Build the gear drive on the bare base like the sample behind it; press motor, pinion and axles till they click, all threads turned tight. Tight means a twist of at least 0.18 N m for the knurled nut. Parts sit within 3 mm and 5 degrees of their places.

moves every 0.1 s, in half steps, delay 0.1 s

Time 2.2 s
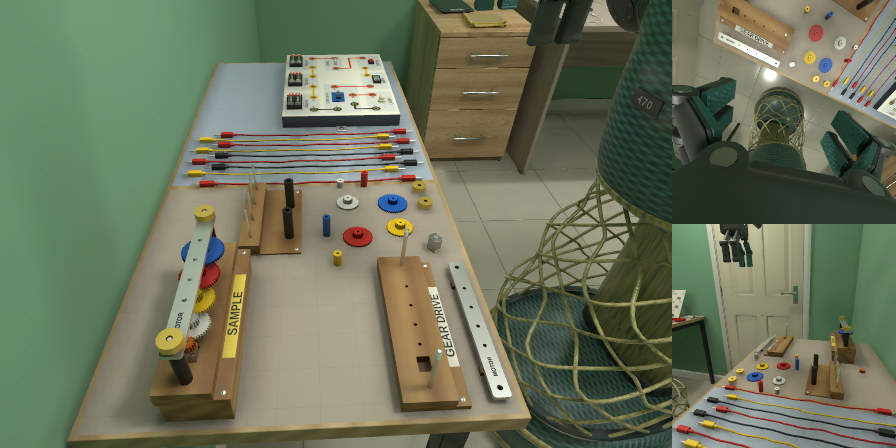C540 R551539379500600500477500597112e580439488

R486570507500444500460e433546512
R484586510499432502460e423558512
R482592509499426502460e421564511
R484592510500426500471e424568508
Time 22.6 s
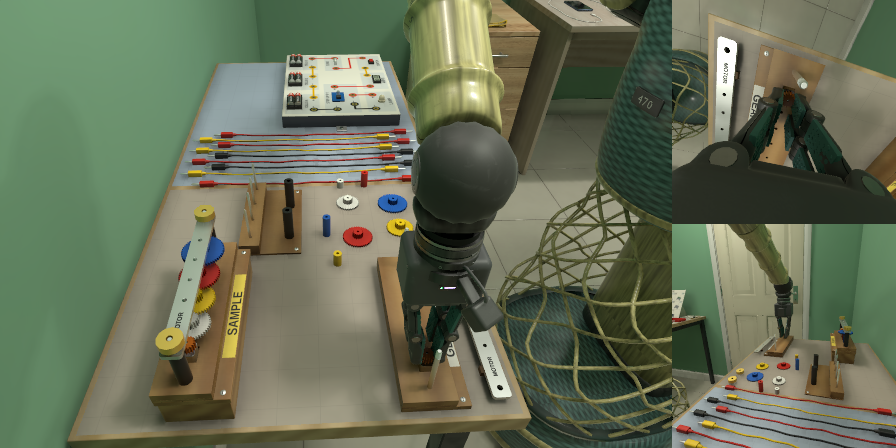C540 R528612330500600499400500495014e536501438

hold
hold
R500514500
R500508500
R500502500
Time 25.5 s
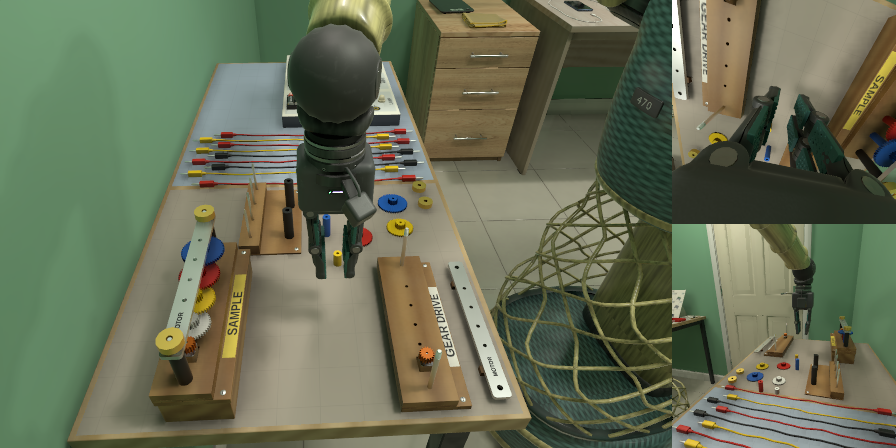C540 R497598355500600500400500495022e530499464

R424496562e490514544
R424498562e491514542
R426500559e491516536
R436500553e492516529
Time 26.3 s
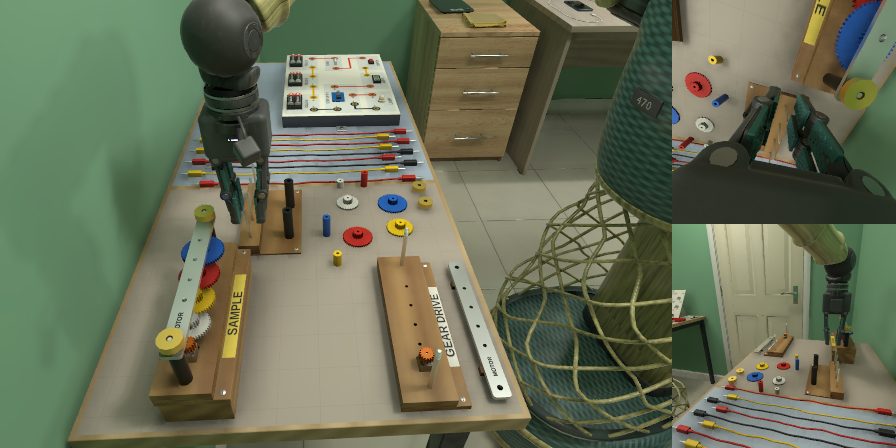C540 R469598378501600500400501495022e527505477

R495502503
R500504500
hold
hold
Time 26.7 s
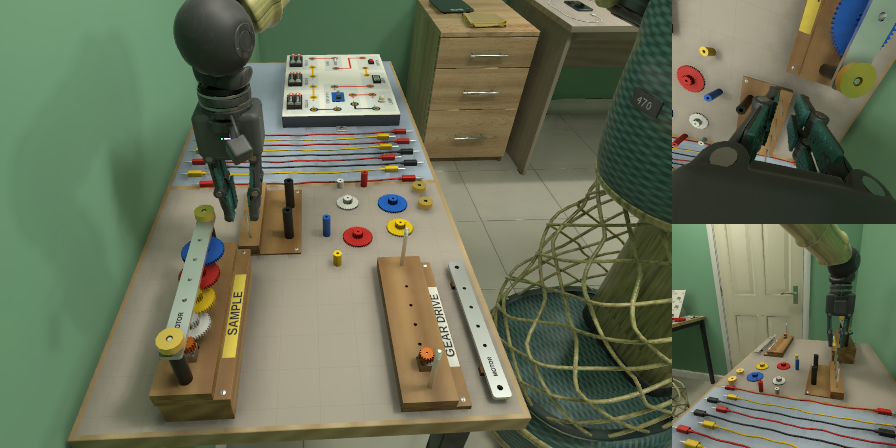C540 R468599379500600500400500495022e527505477

hold
R500512500
R500526497
R500540497
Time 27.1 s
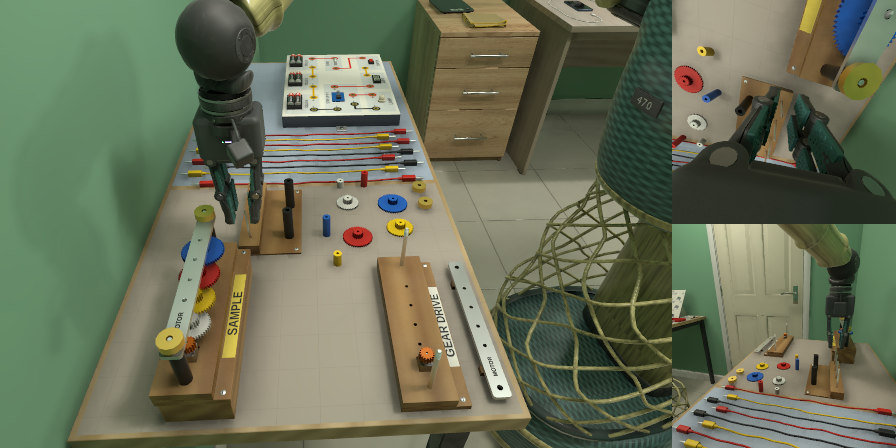C540 R468602378500600500400500495022e527506477

R501546498e491526498
R501538498e492526501
R500522500
R500510500
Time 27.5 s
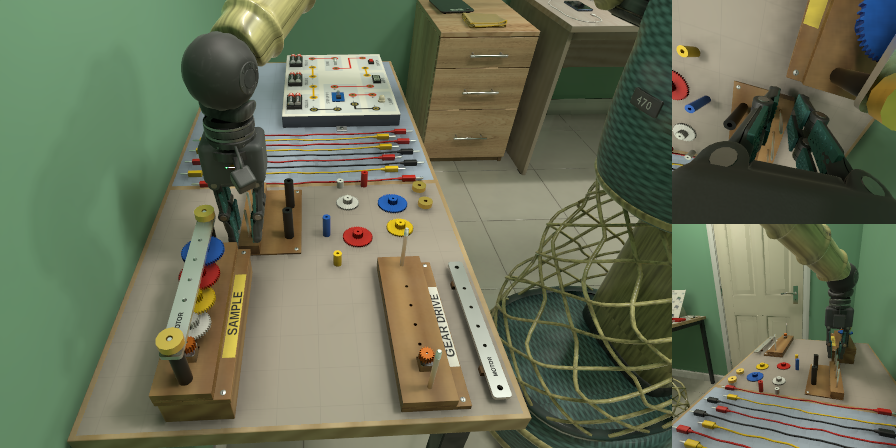C540 R467610378500600500400500495022e525511476

R501504498
hold
R500500500500500500478
hold
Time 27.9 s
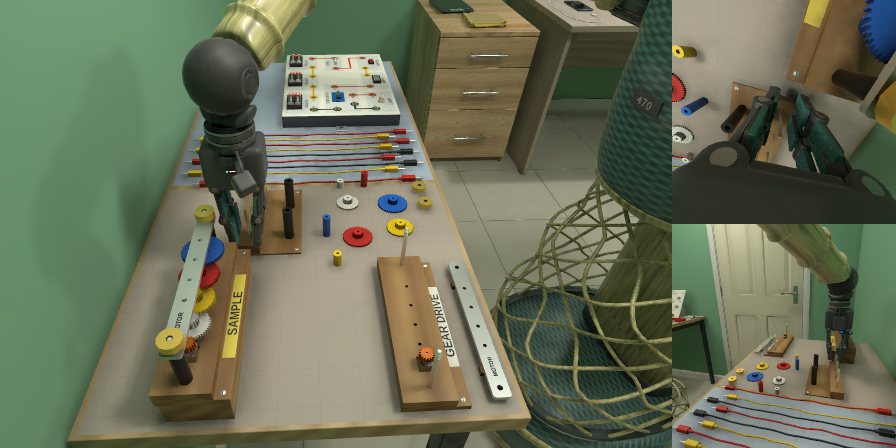C540 R468610378500600500400500495016e525511476

hold
hold
hold
hold
R500486500
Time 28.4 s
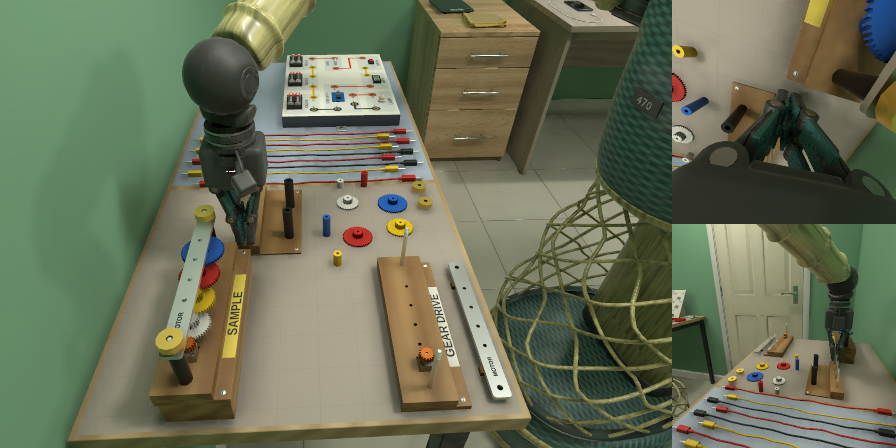C540 R468610378500600500400500495002e525511476

R500470500
R504454498
R511448496
R535452485e512468504
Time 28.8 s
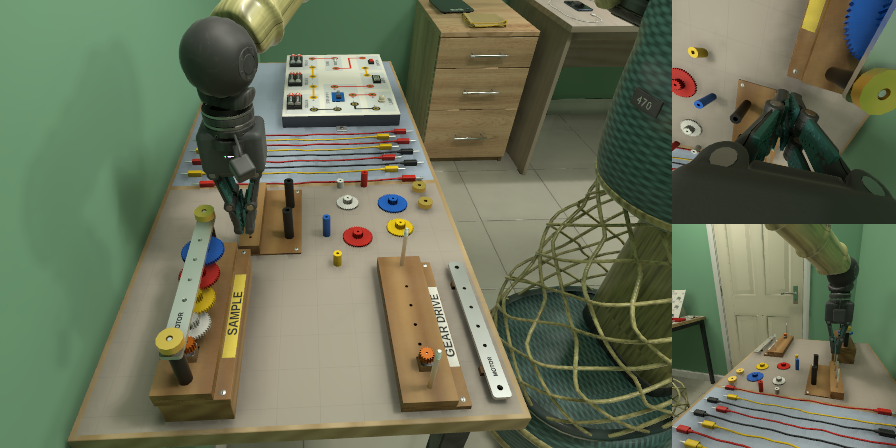C540 R469602378500600500400500495002e527506477

R561464472e513468500
R580478465e514466493
R593488459e514466489
R597494458e514470480
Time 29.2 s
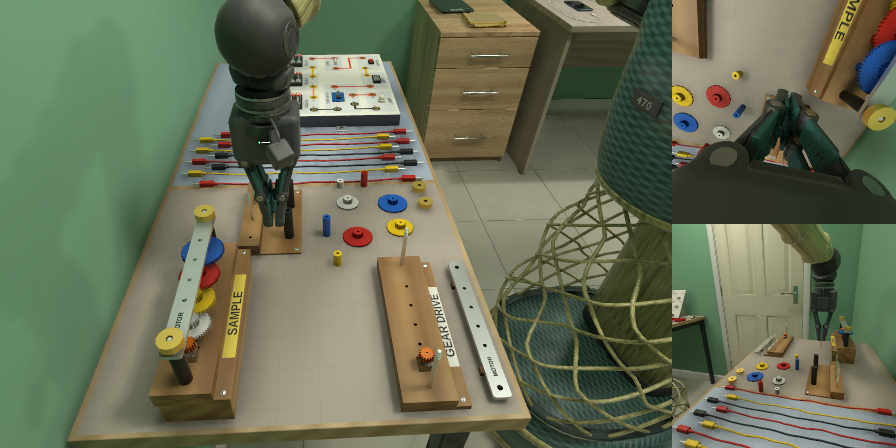C540 R485596371499600500400499495002e530498476

R598498456e513474477
R598502456e513476475
R597506458e512478469
R595508459e512480466
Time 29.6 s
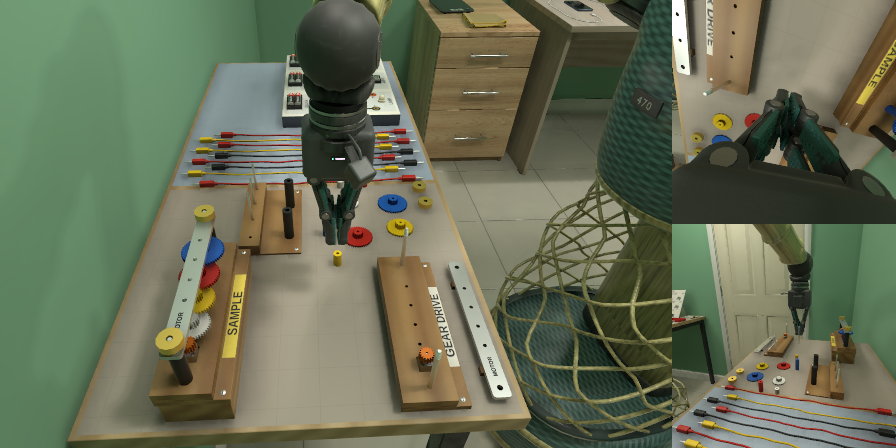C540 R507597361500600500400500495002e533492469

R588508461e512482466
R576510467e511488468
R561510472e509492474
R541508482e505496481
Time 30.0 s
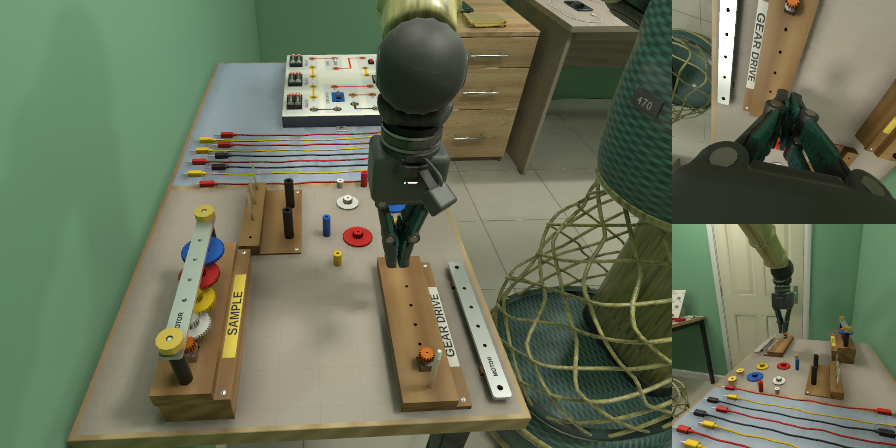C540 R524599354500600500400500495002e536489462

R523508491
R509510495
R503512500
R500510500
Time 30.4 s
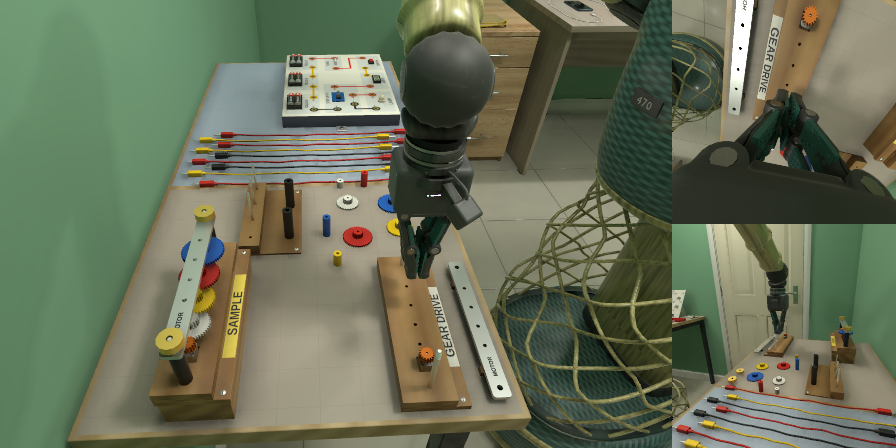C540 R527601353500600500400500495002e536489460

R500506500
R500504500
hold
R500502500
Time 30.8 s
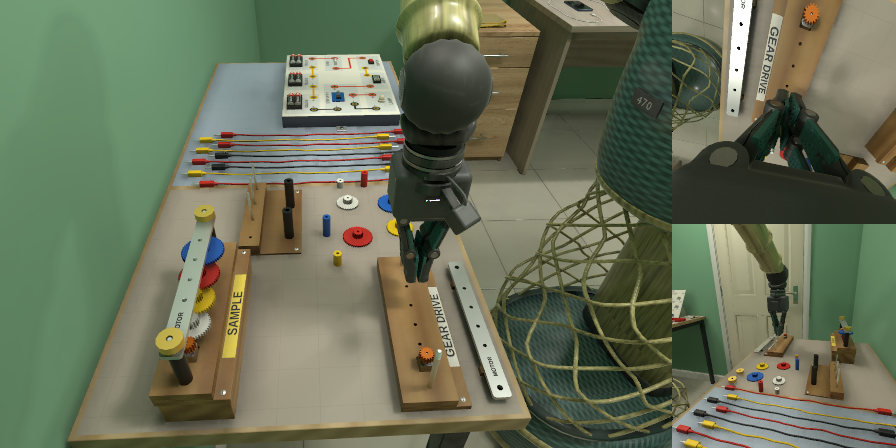C540 R527602353500600500400500495002e536489460

hold
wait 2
R500506500
R502512501
R502514501
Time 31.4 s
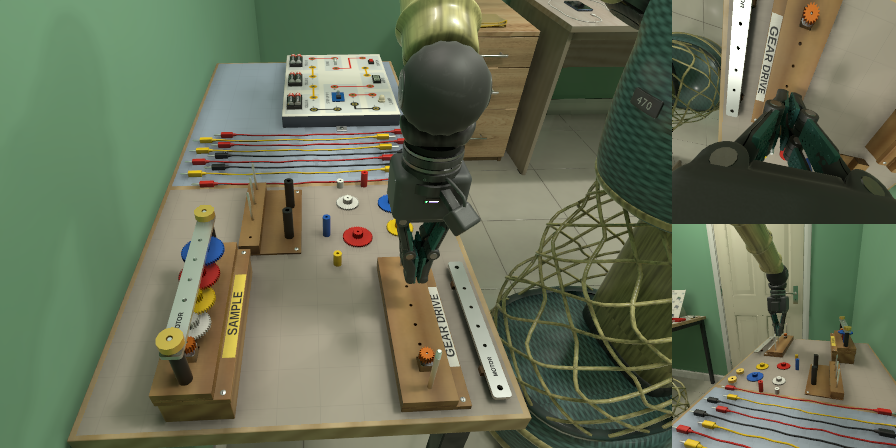C540 R527603353500600500400500495002e535490459

R500512500
R500510500
R500508500
R500506500
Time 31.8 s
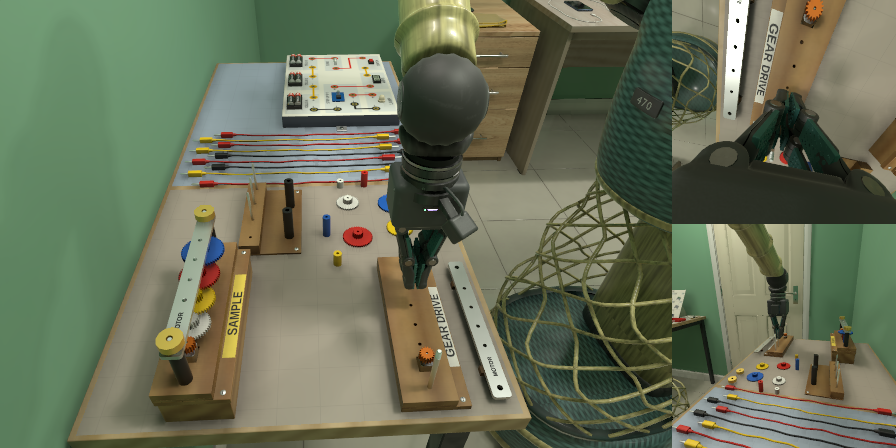C540 R527606353500600500400500495002e535491459

R500504500
hold
hold
hold
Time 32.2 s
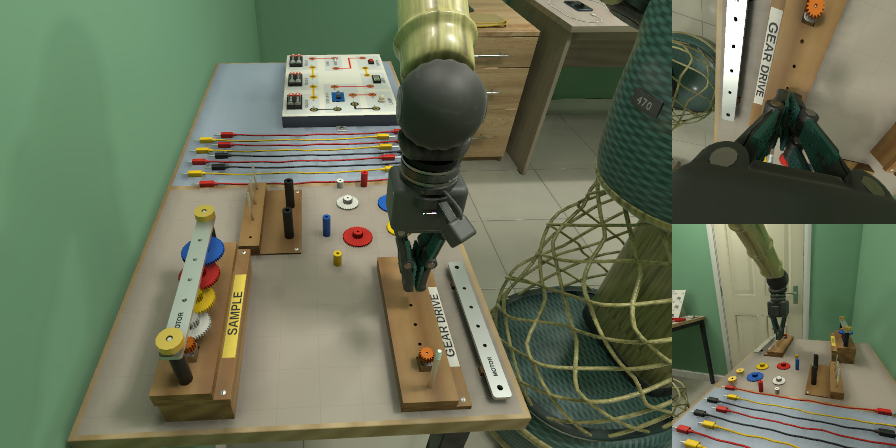C540 R527607353500600500400500495002e535491459

R500506500e496508502
R500512500e496510499
R500514500e497508497
R501512498e498504496
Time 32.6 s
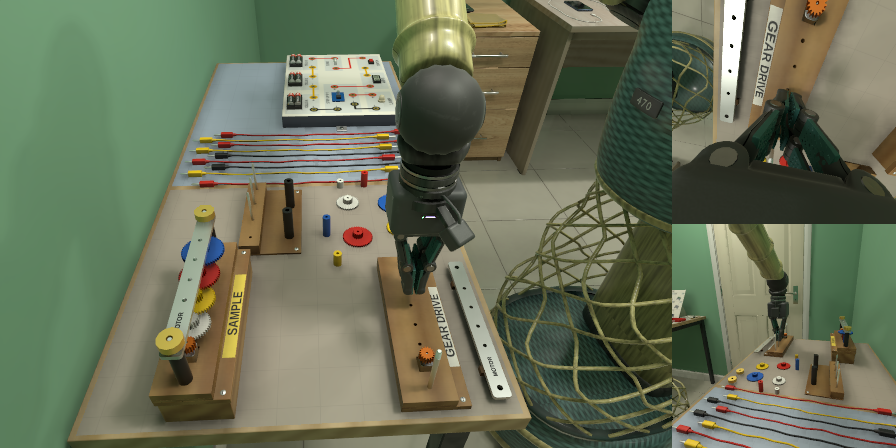C540 R527608353500600500400500495002e534493458

R501518498e495508496
R500522500e494512498
R502522501
hold
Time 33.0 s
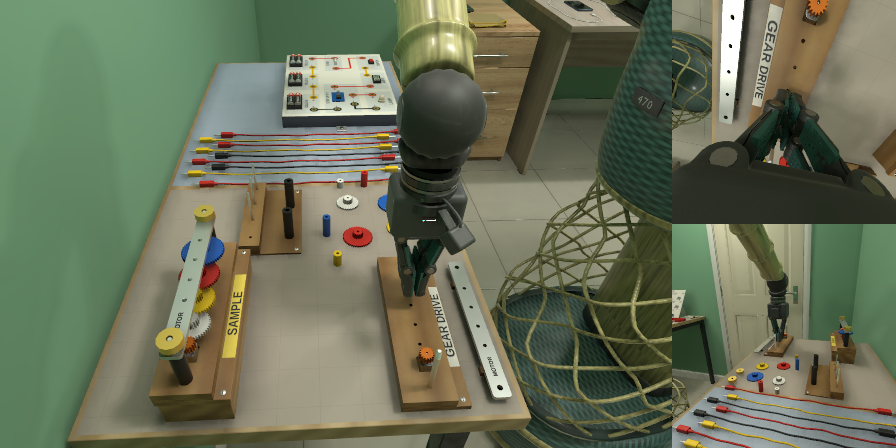C540 R527609353500600501400500495003e534493458

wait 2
R500510500
R500504500
R502500501
R502496501
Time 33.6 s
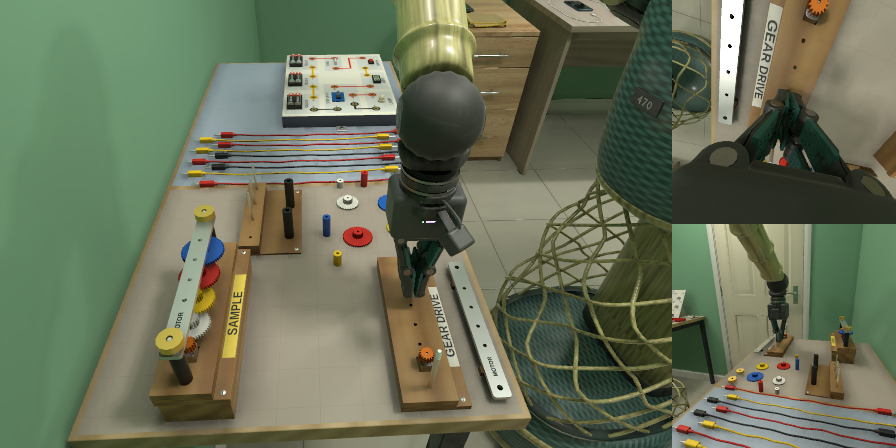C540 R527610353500600500400500495002e534493458

hold
hold
R500500500
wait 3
R502500501500500500510
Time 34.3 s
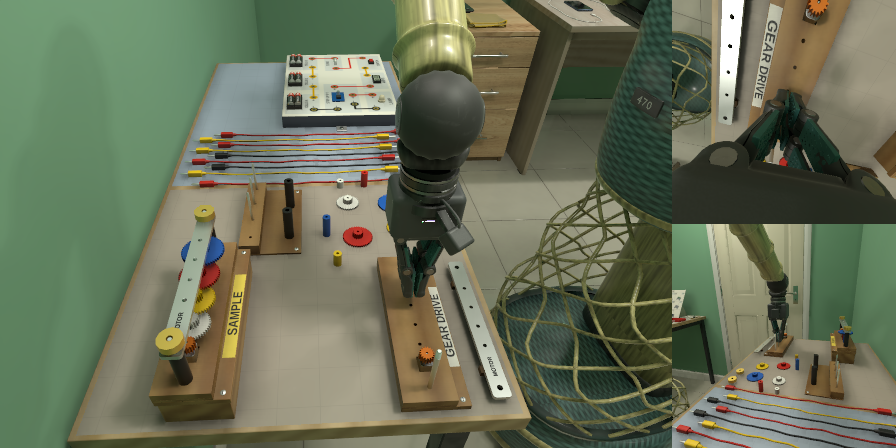C540 R527610353500600500400500495002e534493458

hold
hold
hold
R500494500
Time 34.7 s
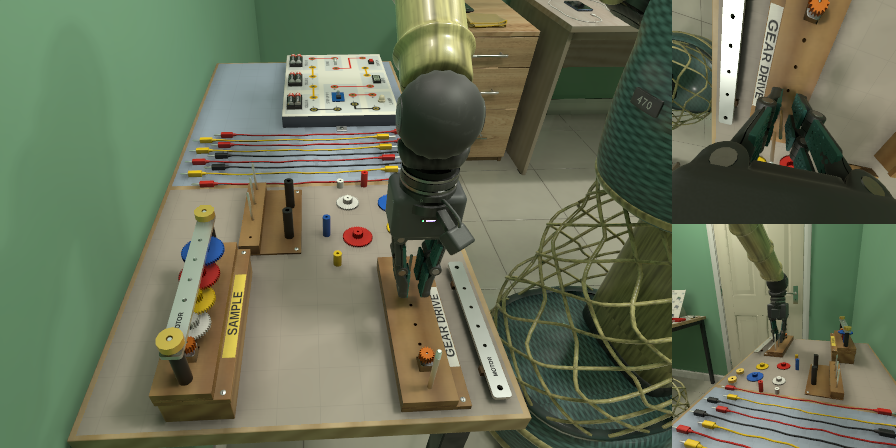C540 R527610353500600500400500495016e534493458

R500480500
R500460500
R500438500e511474514
R496430502e511474522
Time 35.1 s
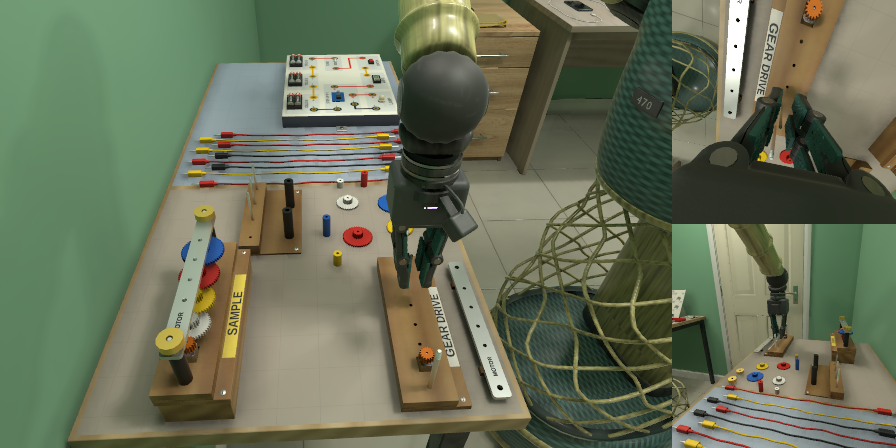C540 R527601353500600500400500495016e536489460

R481438510e508478528
R461452522500498500506e503486534
R438468538e496498543
R422480548e489510548
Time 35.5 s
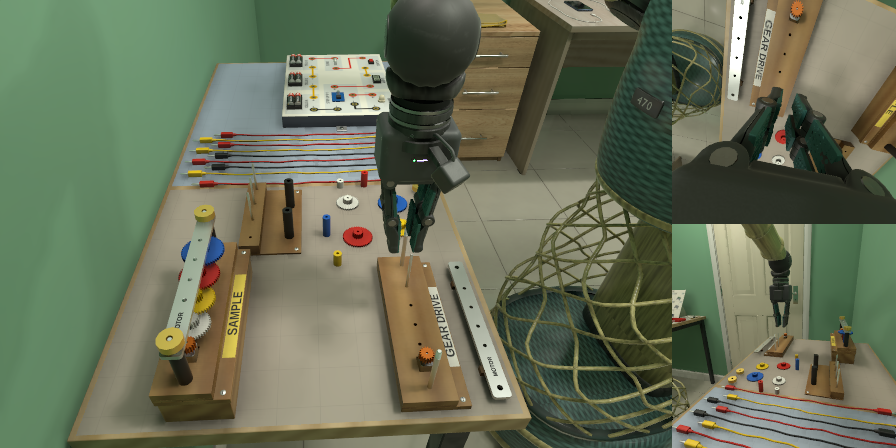C540 R519590358500600500400500494022e537486468

R413490553e486516548
R413494553e487518544
R414498551e488520540
R414500551e488522537
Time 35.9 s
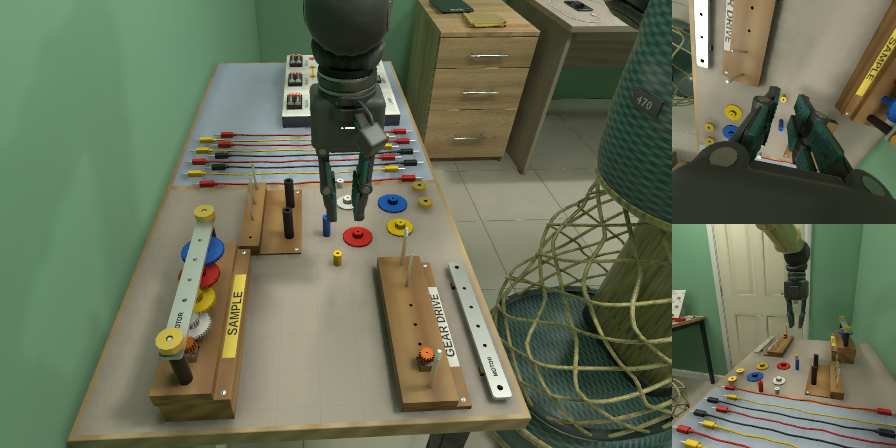C540 R499588369500600500400500494022e534490478

R413500553e489522535
R413504553e489524530
R416508553e490524525
R418512549e489526522
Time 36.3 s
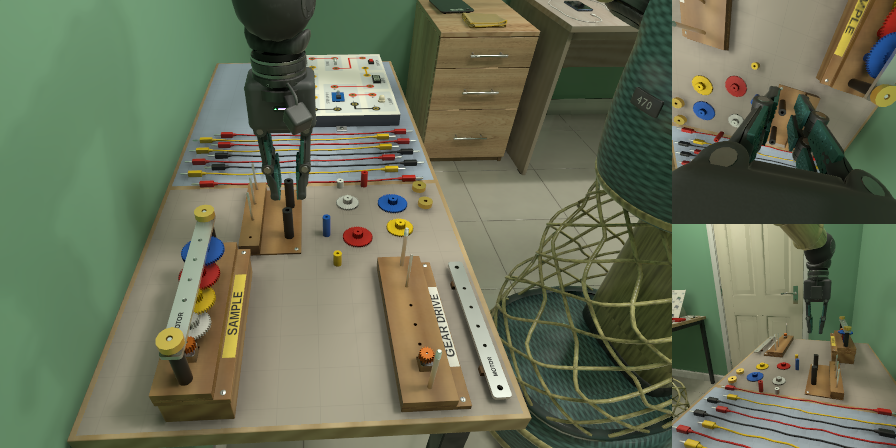C540 R480589381501600500400501494022e531495485

R429520543e487530515
R444534534e487532510
R468554520e487532503
R486566507e488532496
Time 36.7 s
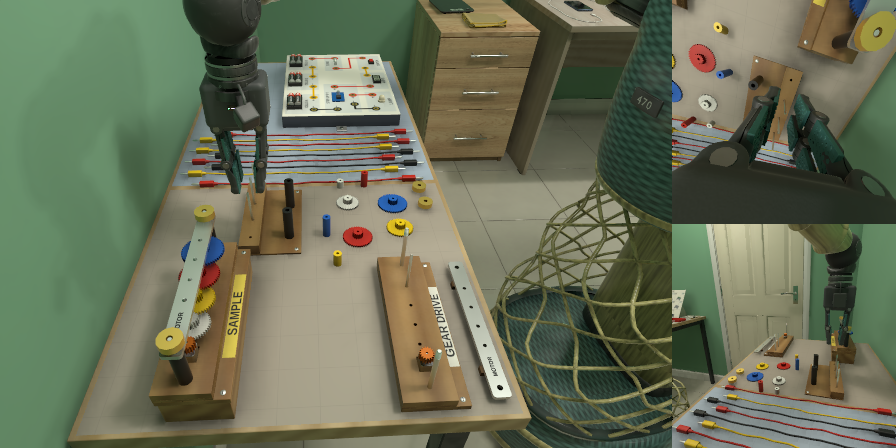C540 R468597389501600500400501494022e528503487

R497564500e489530494
R501552498e491524495
R501534498e494516498
R501520498
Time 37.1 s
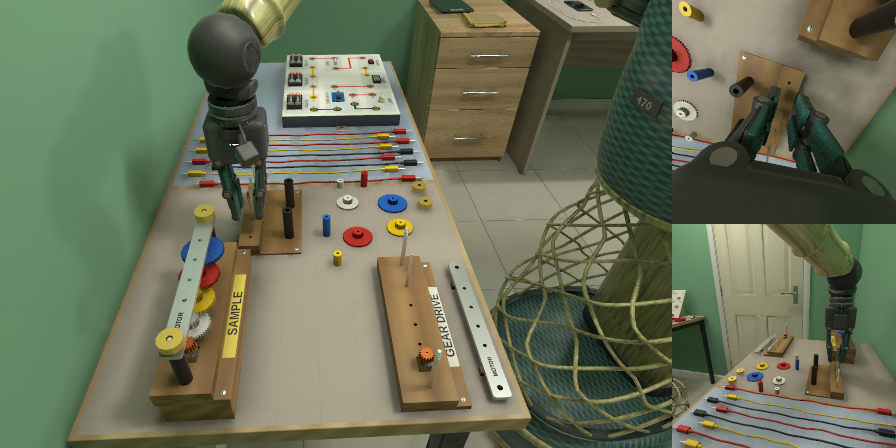C540 R467608389500600500400500494022e526508486

R502510501
hold
R500500500
R500500497500500500478
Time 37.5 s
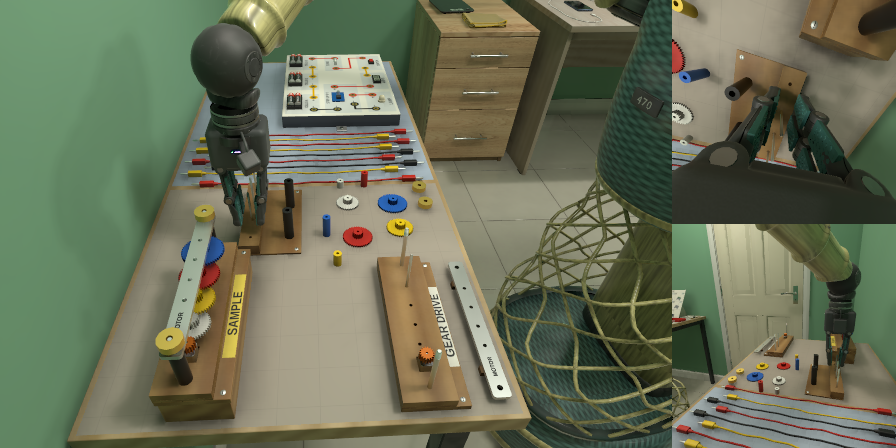C540 R467610389500600500400500494022e526509486

hold
hold
R502498501
hold
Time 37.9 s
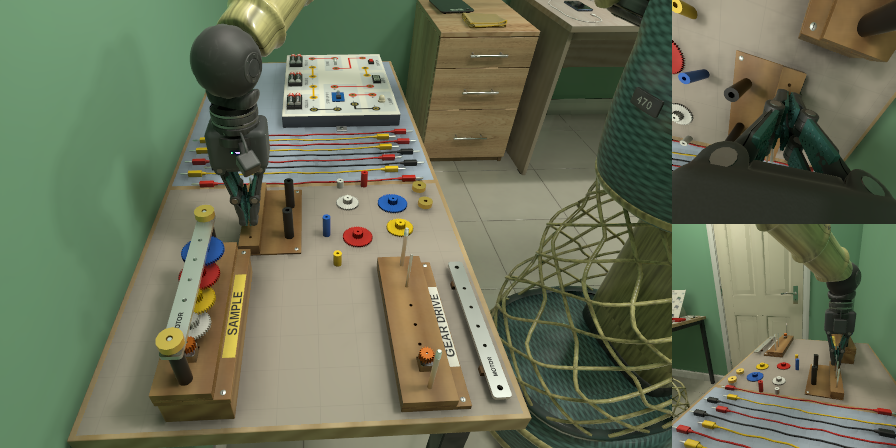C540 R467610389500600500400500494002e526509485

hold
R500486500
R500468500
R504442498
R512428492e515464507
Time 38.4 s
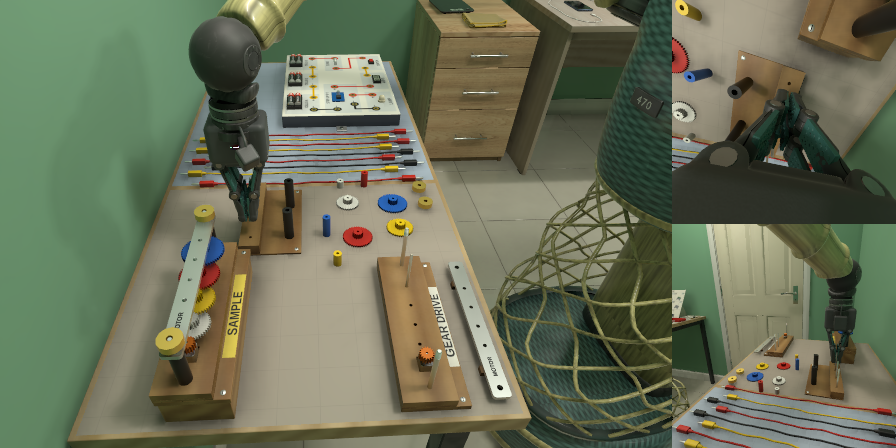C540 R467605389500600500400500494002e527505486

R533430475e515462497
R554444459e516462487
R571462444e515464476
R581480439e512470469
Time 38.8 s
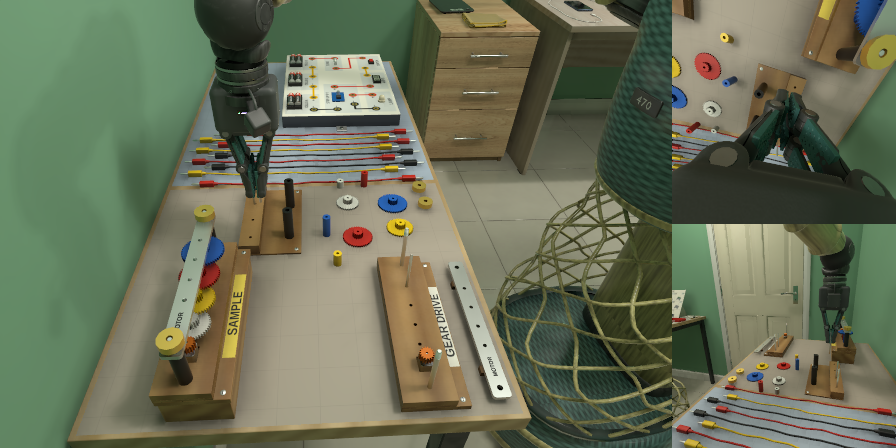C540 R476591382500600500400500494002e530497484

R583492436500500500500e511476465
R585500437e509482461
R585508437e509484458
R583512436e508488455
